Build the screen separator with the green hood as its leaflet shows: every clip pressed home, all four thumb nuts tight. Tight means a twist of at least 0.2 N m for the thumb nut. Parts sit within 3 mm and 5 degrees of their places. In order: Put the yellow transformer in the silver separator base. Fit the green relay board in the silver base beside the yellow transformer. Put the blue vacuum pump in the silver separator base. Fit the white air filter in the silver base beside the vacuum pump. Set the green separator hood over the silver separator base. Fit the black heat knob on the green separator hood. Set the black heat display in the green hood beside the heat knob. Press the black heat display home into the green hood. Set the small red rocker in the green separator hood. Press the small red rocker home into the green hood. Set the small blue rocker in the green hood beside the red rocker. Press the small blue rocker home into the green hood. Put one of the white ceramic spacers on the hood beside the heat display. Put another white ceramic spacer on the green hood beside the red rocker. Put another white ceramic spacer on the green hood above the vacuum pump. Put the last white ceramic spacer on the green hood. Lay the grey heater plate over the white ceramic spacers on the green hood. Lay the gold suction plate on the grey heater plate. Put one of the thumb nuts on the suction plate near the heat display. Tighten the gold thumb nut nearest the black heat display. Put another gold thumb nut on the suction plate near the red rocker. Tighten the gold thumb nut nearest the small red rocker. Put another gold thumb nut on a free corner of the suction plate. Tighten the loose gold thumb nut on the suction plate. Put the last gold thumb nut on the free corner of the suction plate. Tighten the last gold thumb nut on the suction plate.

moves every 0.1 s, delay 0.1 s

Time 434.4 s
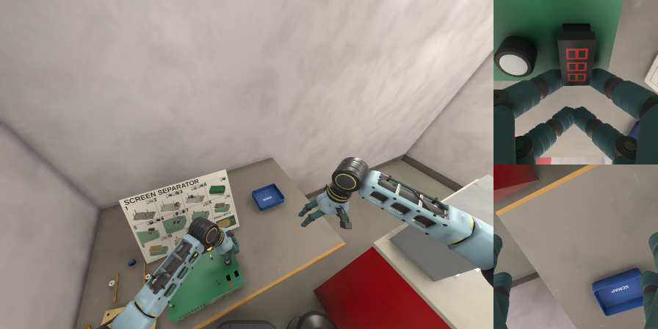C543 R565631322500600500400500500111t519434631i519566631m481566631r481434631e617578266 L487674316532593515459500591016t519517631i519484630m481494631r481504631e431623241 E500543

hold
hold
L499501499
hold
hold
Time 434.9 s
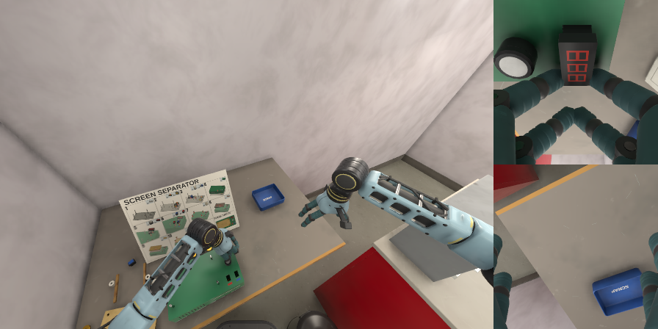C543 R565631322500600500400500500111t519434631i519566631m481566631r481434631e617578266 L487674315534593515459500591016t519517631i519485630m481494631r481504631e430622240 E500543

Lt500491496i499515494m500515492r500485492
Lt500498499i500503499m500503499r500497499
Lt500502500i500498500m500498500r500502500
L499501499501500500500t500503500i500496500m500496500r500504500
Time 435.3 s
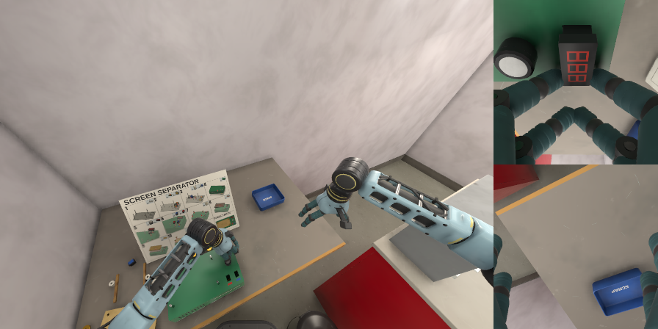C543 R565631322500600500400500500111t519434631i519566631m481566631r481434631e617578266 L487674315534593515459500591019t519518630i519483630m481492631r481505631e430622240 E500543

Lt500508500i500492500m500489499r500511499
Lt500509501i500491501m500487500r500516500
Lt500509501i500491501m500489500
Lt500507500i500491501
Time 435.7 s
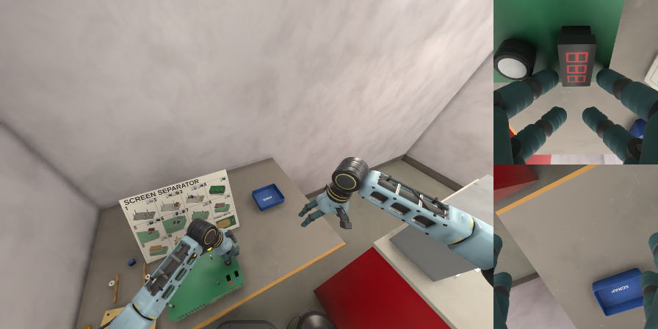C543 R565631322500600500400500500111t519434631i519566631m481566631r481434631e617578266 L487674316534593516459499591032t519526631i519478630m481481631r481519631e430622240 E500543

Lt499500500i500491501m500497500
Lt500495500i500491501
Lt500494500m500499500
Lt500496500
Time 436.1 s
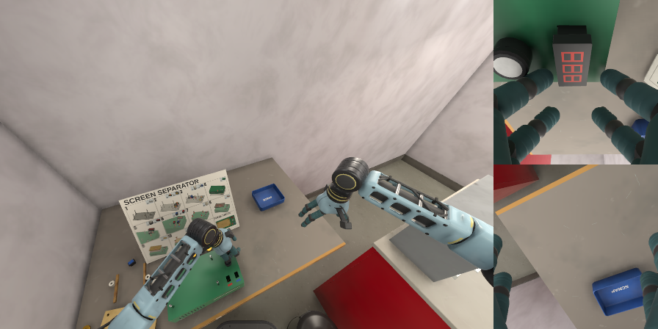C543 R565631322500600500400500500111t519434631i519566631m481566631r481434631e617578265 L487674316534593516459500591034t519525631i519474630m481478631r481522631e430622240 E500543

Lt500498500i500493501
Li500492502
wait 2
L500498498
L500496498
L499492498
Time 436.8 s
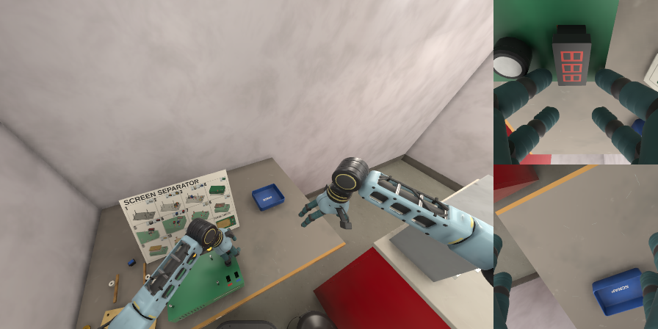C543 R565631322500600500400500500111t519434631i519566631m481566631r481434631e617578265 L487674316534593515459500591033t519523631i519473631m481478631r481522631e430622240 E500543

L498490498500500500500
L496491497498500504500
L493493497496500509500i500503499
L491496497494499512500i500508499e508500513
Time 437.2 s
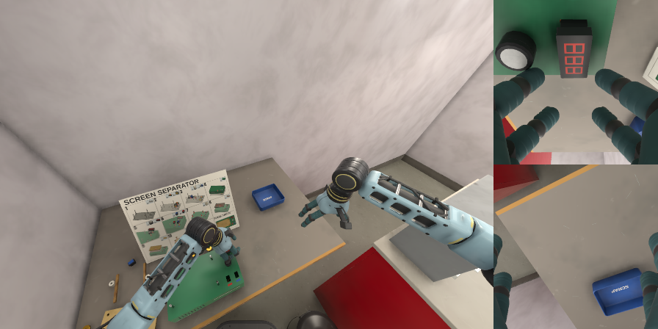C543 R565631322500600500400500500111t519434631i519566631m481566631r481434631e617578266 L487671315532594515459500591039t519523631i519468632m481478631r481522631e430622241 E500543

L490498496493499514500i500508499
L490498496493499514500i500507499
L490497495494499514500
L492497497495500510500
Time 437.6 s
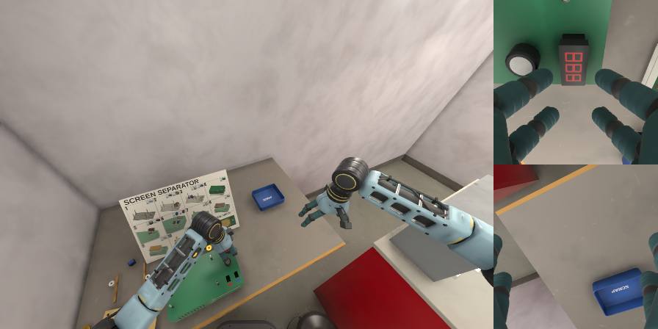C543 R565631322500600500400500500111t519434631i519566631m481566631r481434631e617578266 L484671314520598508459500591031t519523631i519475631m481478631r481522631e432622244 E500543

Li500501500
L498499499499500502500
hold
hold
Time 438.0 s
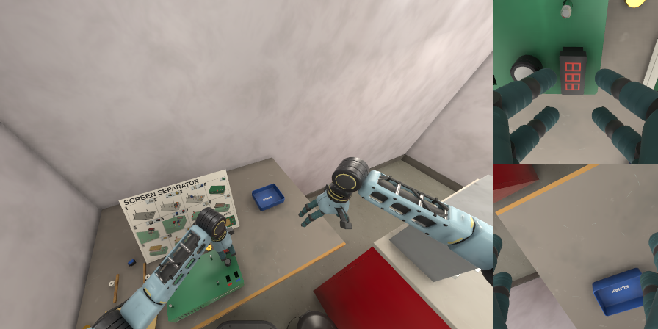C543 R565631322500600500400500500111t519434631i519566631m481566631r481434631e617578266 L482670313511599505458500591029t519523631i519477631m481478631r481522631e433622247 E500543

hold
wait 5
L501500497t500495500i500504500m500505500r500495500
L502500497
L502500497t500495500i500504500r500495500
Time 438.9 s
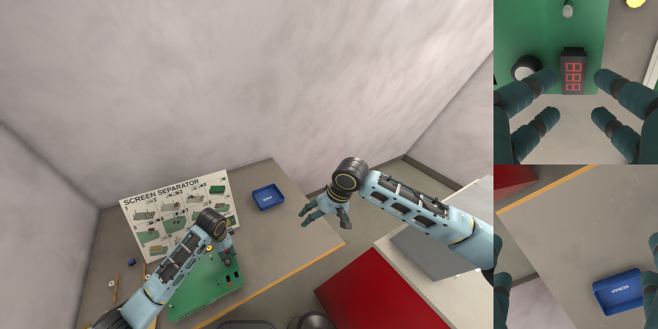C543 R565631322500600500400500500111t519434631i519566631m481566631r481434631e617578266 L482670313511599505458500591023t519519631i519480631m481481631r481519631e433622247 E500543

L501500498t500495500i500504500m500505500r500495500
L500502498t500495500i500504500m500505500r500495500
L499503498t500495500i500504500m500505500r500495500
L499503499t500495500i500504500m500505500r500495500
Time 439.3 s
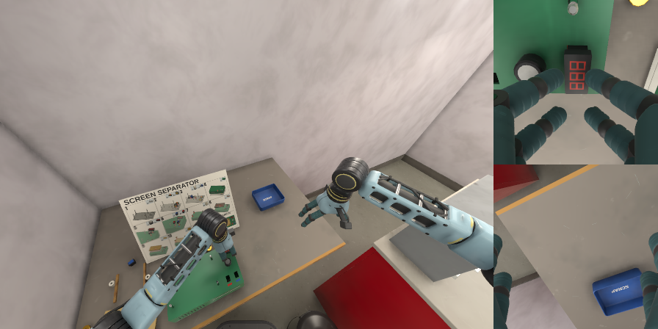C543 R565631322500600500400500500111t519434631i519566631m481566631r481434631e617578266 L483671313511599505458500591013t519513631i519484631m481486631r481514631e433622247 E500543

Lt500495500i500504500m500505500r500495500
Lt500497500i500504500m500505500r500495500
Lt500501500i500504500m500505500r500495500
Li500504500m500505500r500495500
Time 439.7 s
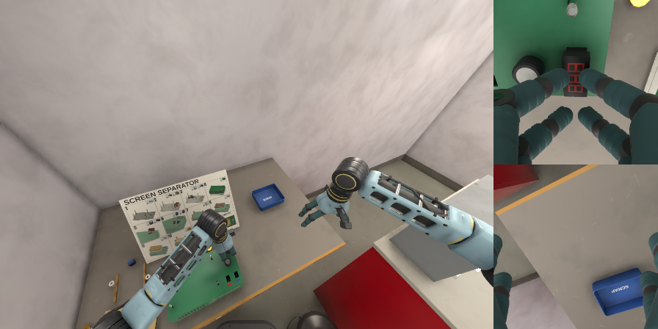C543 R565631322500600500400500500111t519434631i519566631m481566631r481434631e617578266 L483671313511599505458500591006t519510631i519488631m481491631r481509631e433622247 E500543

Li500504500m500505500r500496500
Lt500498499i500501499m500502499r500498499
L499502499t500491496i500510495m500511494r500489494
L499503499t500485493i500519490m500519488r500480488
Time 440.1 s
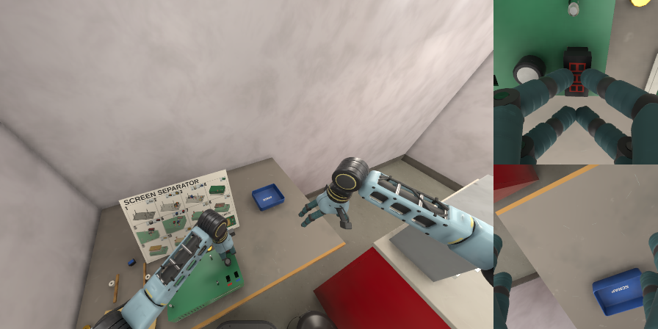C543 R565631322500600500400500500111t519434631i519566631m481566631r481434631e617578266 L483671313511599505458500591005t519511631i519490631m481494631r481506631e433622247 E500543

L499504499t500482492i500524487m500523486r500476485
L499500499t500483492
hold
hold
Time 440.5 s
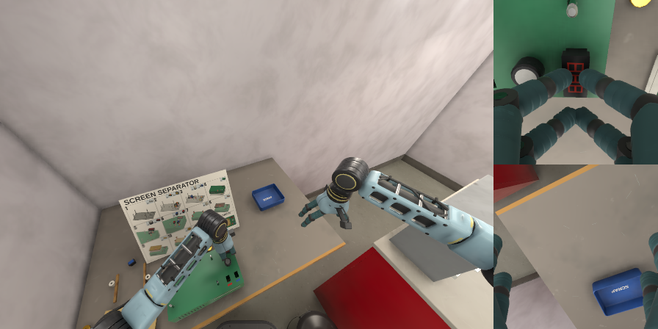C543 R565631322500600500400500500111t519434631i519566631m481566631r481434631e617578266 L482672313511599505458500591004t519510630i519489631m481495630r481505630e433622247 E500543

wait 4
L500500498
L500503498
L500506498
L499509498
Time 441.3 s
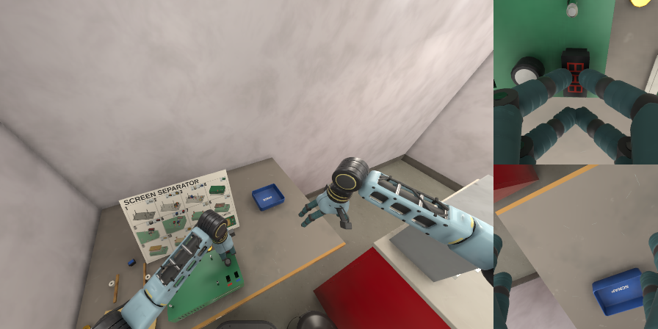C543 R565631322500600500400500500111t519434631i519566631m481566631r481434631e617578266 L483672313511599505458500591004t519510630i519489631m481495630r481505630e433622247 E500543

hold
hold
hold
L500505498
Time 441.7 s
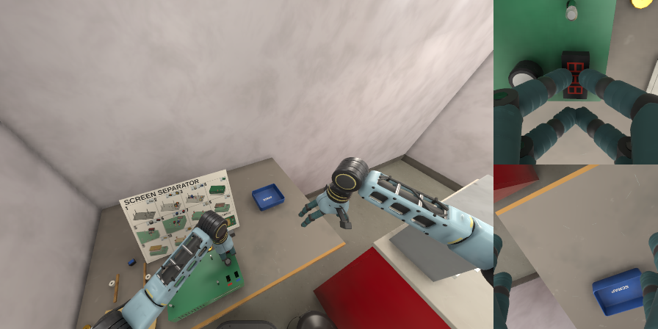C543 R565631322500600500400500500111t519434631i519566631m481566631r481434631e617578266 L482673313511599505458500591004t519510630i519489631m481495630r481505630e433622247 E500543

L500505498
L500505498
L500505498
L500506498
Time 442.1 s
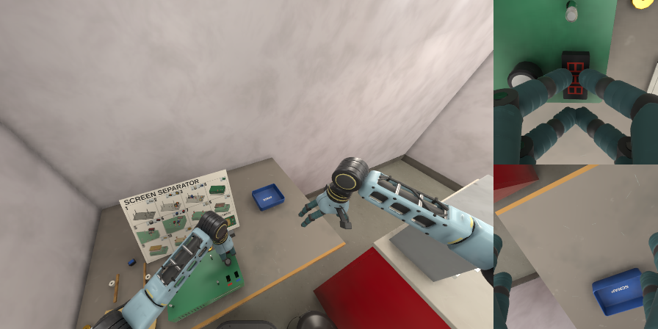C543 R565631322500600500400500500111t519434631i519566631m481566631r481434631e617578266 L482674313511599505458500591004t519510630i519489631m481495630r481505630e433622247 E500543

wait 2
L500506499
hold
L500507498
hold
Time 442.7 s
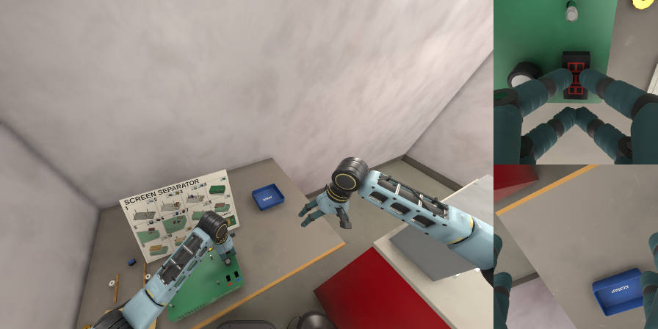C543 R565631322500600500400500500111t519434631i519566631m481566631r481434631e617578266 L482674313510599505458500591004t519510631i519490631m481495630r481505630e433622248 E500543

hold
L500506499
hold
hold
L500507498
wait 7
L500499499t500484492i500523487m500521487r500478487
L500497499t500491495i500514492m500512492r500488492
L500490499t500504499i500498498m500494499r500505499
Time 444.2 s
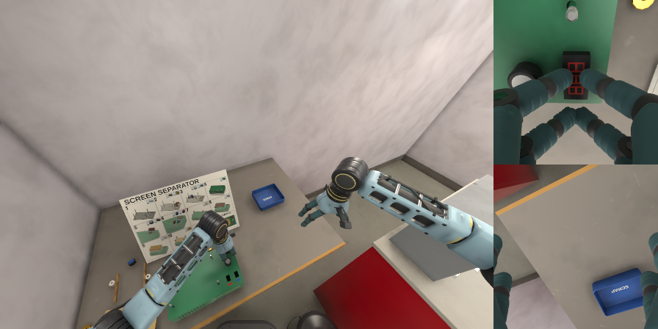C543 R565631322500600500400500500111t519434631i519566631m481566631r481434631e617578266 L482674313510599504458500591004t519510630i519490631m481495630r481505630e433622247 E500543

L500484499t500512501i500488501m500483501r500517501
L499485498t500514501i500486501m500483502r500517501
Lt500510501i500488501
Lt500503500i500495500
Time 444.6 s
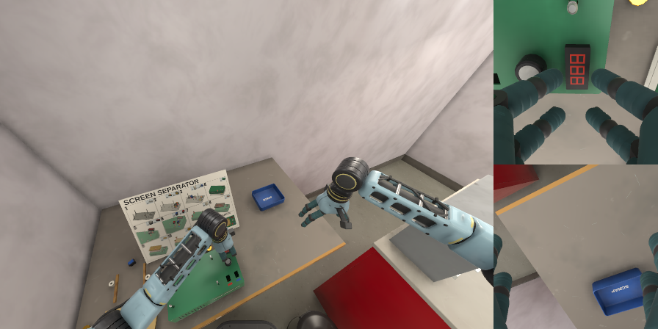C543 R565630322500600500400500500111t519434631i519566631m481566631r481434631e617578266 L482670313511599505458500591028t519523631i519478631m481480631r481521631e432622247 E500543

hold
hold
hold
L496496500500494499500
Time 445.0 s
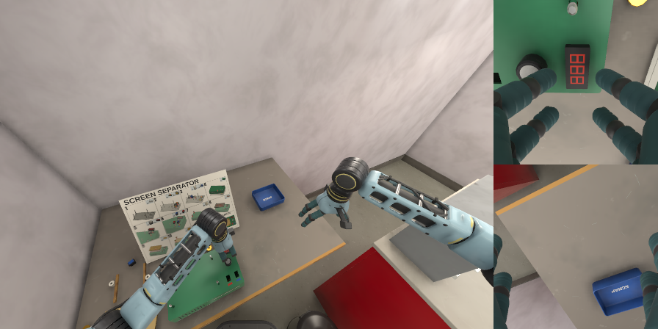C543 R565631322500600500400500500111t519434631i519566631m481566631r481434631e617578266 L482670313511599505458500591030t519523631i519477631m481477631r481523631e433622247 E500543

L493493502500489499500
L490491503501484498500
L489491504501482498500
L488492504501482498500
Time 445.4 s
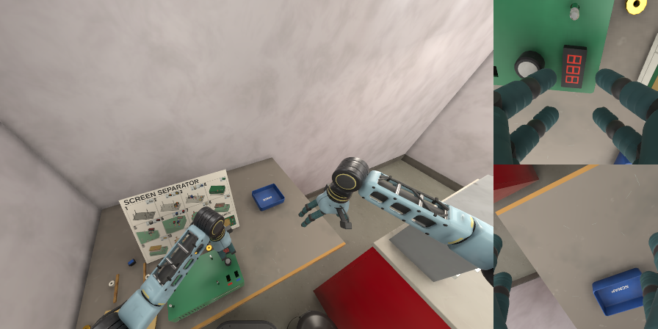C543 R565631322500600500400500500111t519434631i519566631m481566631r481434631e617578266 L480668314512599506448501585030t519523631i519477631m481477631r481523631e432622246 E500543

L487492504501481499500
L484495502501480499500e503502489
L481497500502479499500
L478500498502478499500
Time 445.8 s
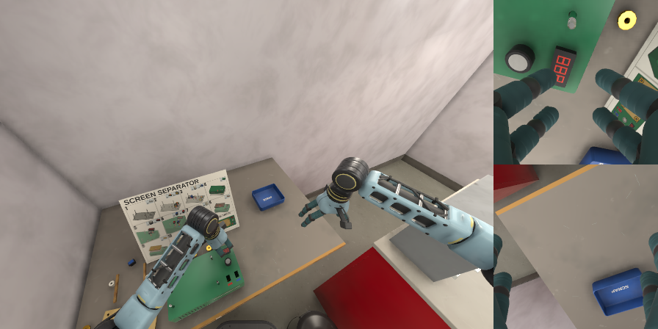C543 R565631322500600500400500500111t519434631i519566631m481566631r481434631e617578266 L476665315512599510431501572030t519523631i519477631m481477631r481523631e433622243 E500543

L476500498503478499500
L475501498502477500500
L475501498502477500500
L476501498502477500500
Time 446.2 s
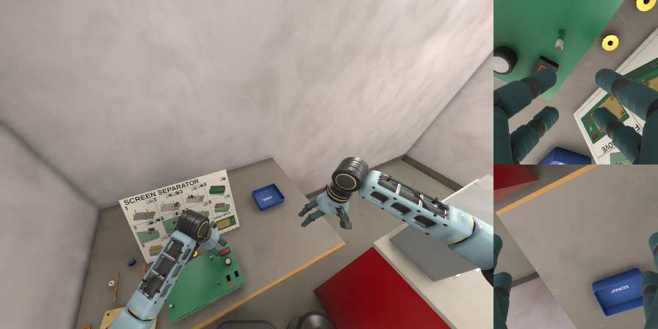C543 R565631322500600500400500500111t519434631i519566631m481566631r481434631e617578266 L468665315509598516413500549030t519523631i519477631m481477631r481523631e432623237 E500543

L477501498503477499500e505501484
L477501498503477499500
L477501498502477499500
L476501498502478500500
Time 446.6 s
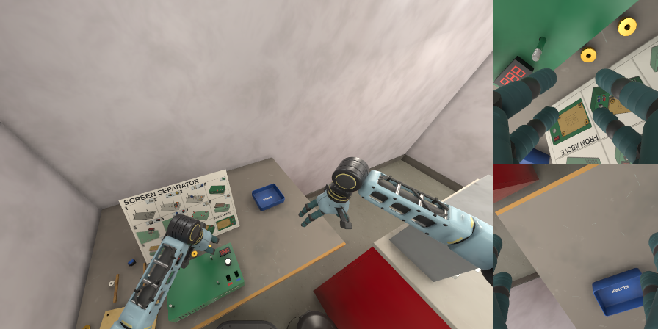C543 R565630322500600500400500500111t519434631i519566631m481566631r481434631e617578266 L461666315506598520404500529030t519523631i519477631m481477631r481523631e433623232 E500543

L476501498502478500500
L476501498502477500500
L476501498502477499500
L476504498502478500500
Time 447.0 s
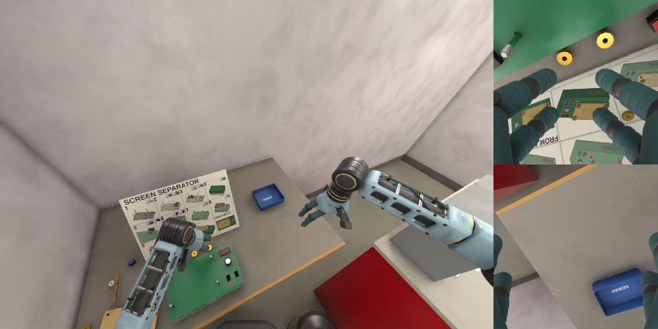C543 R565630322500600500400500500111t519434631i519566631m481566631r481434631e617578266 L452666315501597523400501500030t519523631i519477631m481477631r481523631e435623228 E500543

L476506498502478500500
L475509497501478501500e510499493
L475510497501478501500
L476510497501478501500
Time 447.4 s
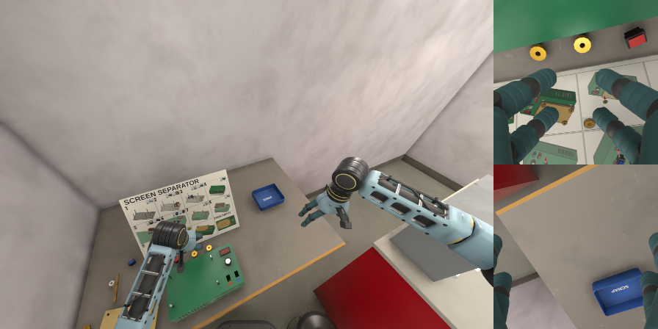C543 R565631322500600500400500500111t519434631i519566631m481566631r481434631e617578266 L445668315496597524402501479030t519523631i519477631m481477631r481523631e437623226 E500543

L476510497501479501500
L476509496501479501500
L475509497501479501500
L475509497501478501500
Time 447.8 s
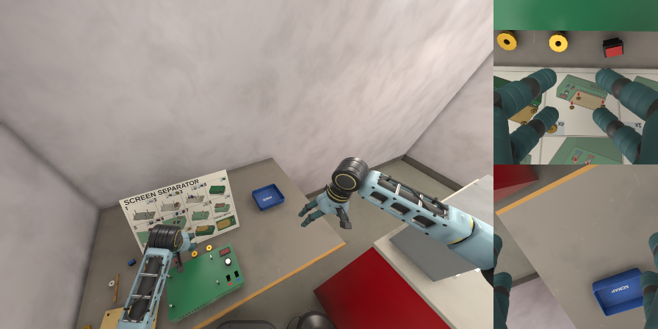C543 R565631322500600500400500500111t519434631i519566631m481566631r481434631e617578266 L436672314489597523412501453030t519523631i519477631m481477631r481523631e440623224 E500543

L476510497501479501500
L478515497501485501500
L481520498
L483525497
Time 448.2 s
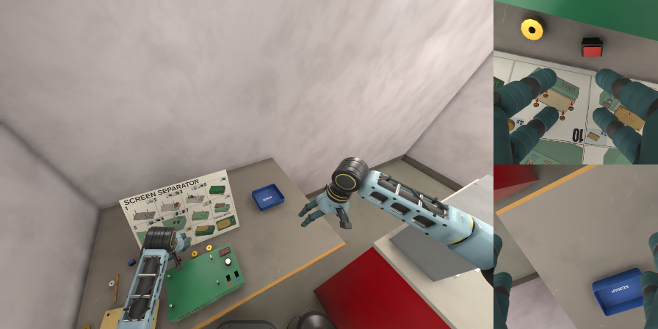C543 R565631322500600500400500500111t519434631i519566631m481566631r481434631e617578266 L430676313484596521421501438030t519523631i519477631m481477631r481523631e441623225 E500543

L484526497
L488519497
hold
hold
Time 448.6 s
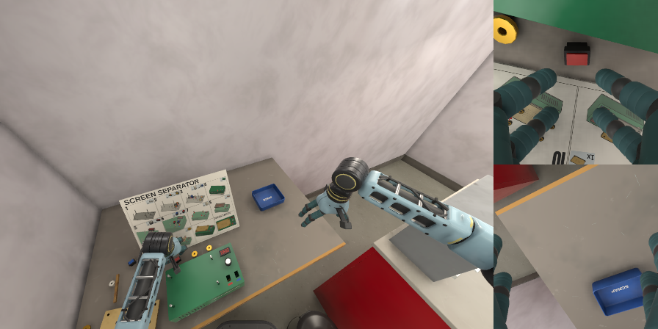C543 R565631322500600500400500500111t519434631i519566631m481566631r481434631e617578266 L425683313484596521422500437030t519523631i519477631m481477631r481523631e440623225 E500543

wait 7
L500500499
L500502499
L500505499
L500507499
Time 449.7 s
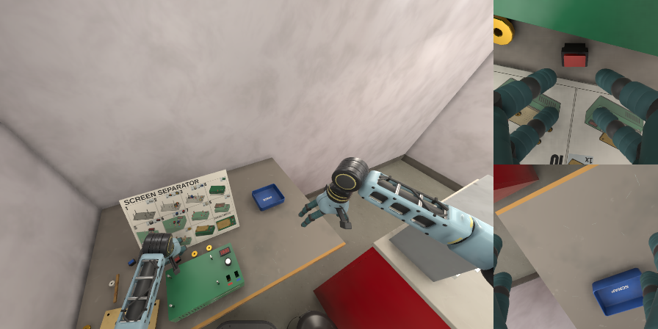C543 R565631322500600500400500500111t519434631i519566631m481566631r481434631e617578266 L425684313483596521422500437030t519523631i519477631m481477631r481523631e439623224 E500543

L500507498
L501507498
L501507498
L501508499
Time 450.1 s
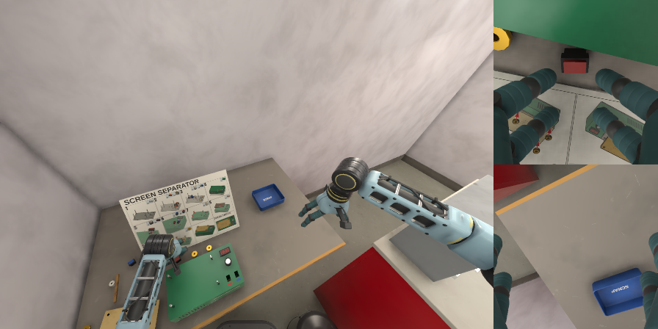C543 R565631322500600500400500500111t519434631i519566631m481566631r481434631e617578266 L425686313483596521422500437030t519523631i519477631m481477631r481523631e440623224 E500543

L500507499e504501503
L500507500
L500507499
L500507499
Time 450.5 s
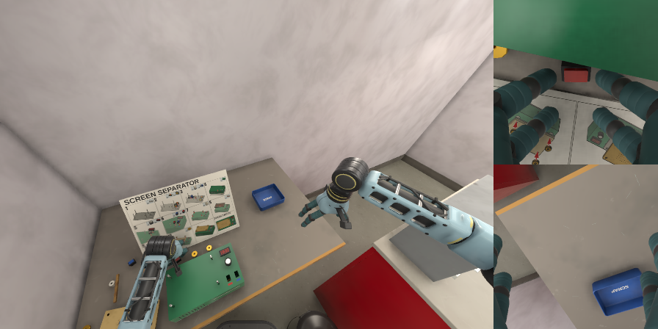C543 R565631322500600500400500500111t519434631i519566631m481566631r481434631e617578266 L426689313483596521422500437030t519523631i519477631m481477631r481523631e441623225 E500543

L500506498
hold
hold
L499500499
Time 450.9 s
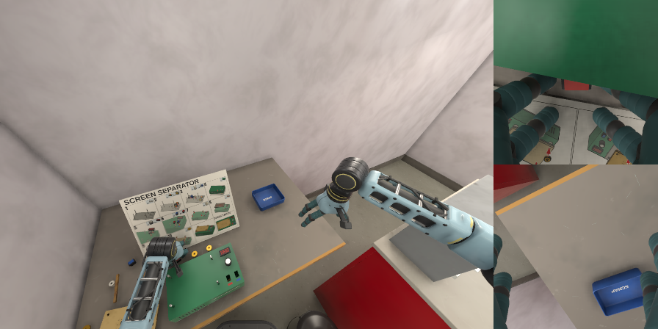C543 R565631322500600500400500500111t519434631i519566631m481566631r481434631e617578266 L426691312483596521422500437030t519523631i519477631m481477631r481523631e441623225 E500543

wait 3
L498499500
L497498500
hold
hold
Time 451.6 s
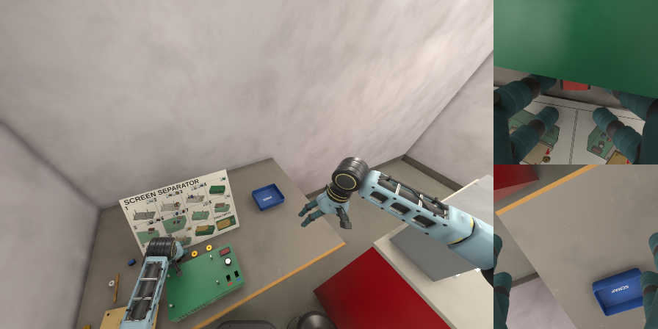C543 R565631322500600500400500500111t519434631i519566631m481566631r481434631e617578266 L425690313483596521422500437030t519523631i519477631m481477631r481523631e440623225 E500543

hold
Lt500495500i500504500m500505499r500496500
Lm500505500
Lt500495500i500504500m500505500
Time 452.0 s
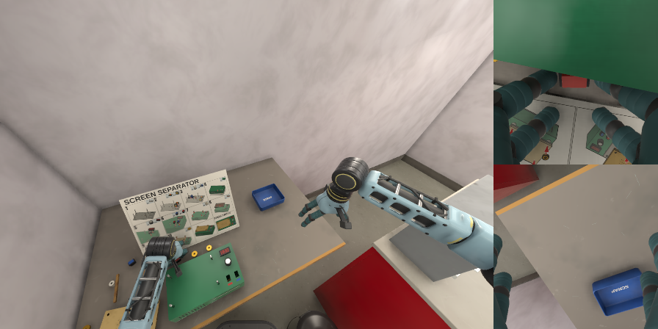C543 R565631322500600500400500500111t519434631i519566631m481566631r481434631e617578266 L425690313483596521422500437026t519521631i519479631m481479631r481522631e440623225 E500543

Lt500495500i500504500m500505500r500496500
Lt500501500i500499500m500505500r500496500
Lt500501500m500505500r500496500
Lm500505500r500496501
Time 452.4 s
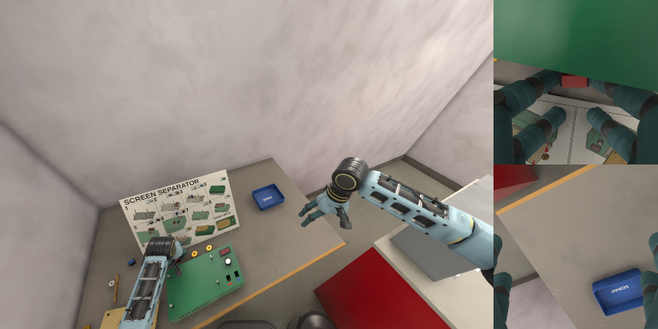C543 R565631322500600500400500500111t519434631i519566631m481566631r481434631e617578266 L425690313483596521422500437023t519519631i519479631m481485631r481516631e440623225 E500543

Lm500505500r500496500
Lm500505500r500496500
Lm500505500r500495500
Lm500505500r500495500
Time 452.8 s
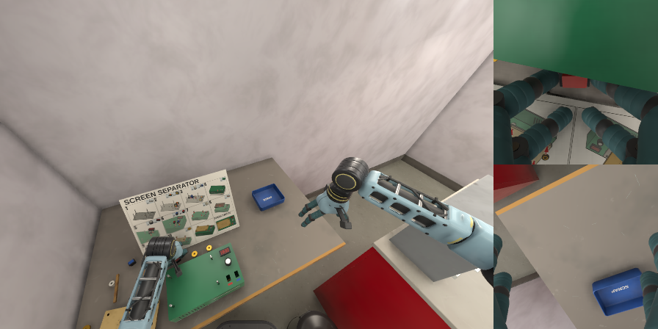C543 R565631322500600500400500500111t519434631i519566631m481566631r481434631e617578266 L425690313483596521422500437024t519519631i519479631m481491631r481512631e440623225 E500543

Lm500505500r500495500
Lr500495500
Lr500495500
Lt500495498i500506498m500507497r500494497
Lt500488496i500517494m500516491r500485492
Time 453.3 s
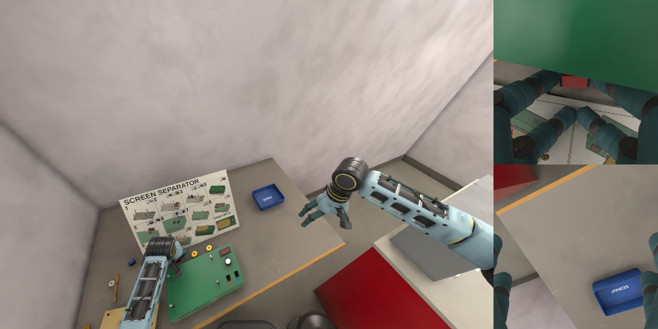C543 R565631322500600500400500500111t519434631i519566631m481566631r481434631e617578266 L425690313483596521422500437022t519518631i519480631m481494632r481507632e440623225 E500543

Lt500499500i500500501m500502499r500498499
Lt500495499i500509498m500511495r500489496
Lt500489496i500519493m500520489r500480490
L500497499t500484493i500526488m500526484r500474484
